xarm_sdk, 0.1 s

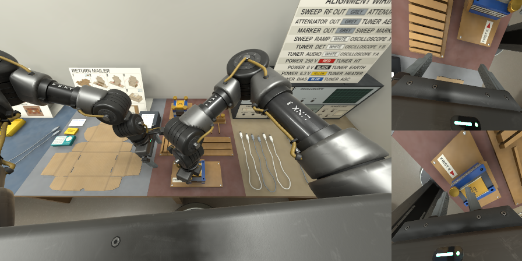R 300 7 105, -1 2 -100, 88 -48 -2, 40. L 404 151 123, -2 -21 -98, -100 8 0, 110. Base. Head -4 54. Camera 123 -5 669, 59 -5 -81, -8 -100 0
right.set_servo_cartesian([299.6, 7.4, 104.5, -179.1, -0.6, 61.3])
right.set_gripper_position(307)
left.set_servo_cartesian([403.8, 151.5, 123.0, -179.9, -12.1, -94.5])
left.set_gripper_position(850)
base.move(0.0, 0.0, 0.0)
head.move(-4.4, 54.1)

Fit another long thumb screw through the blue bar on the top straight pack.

right.set_servo_cartesian([342.5, -10.8, 111.4, -179.1, -0.5, 64.3])
left.set_servo_cartesian([404.0, 151.2, 122.9, -180.0, -12.1, -94.5])
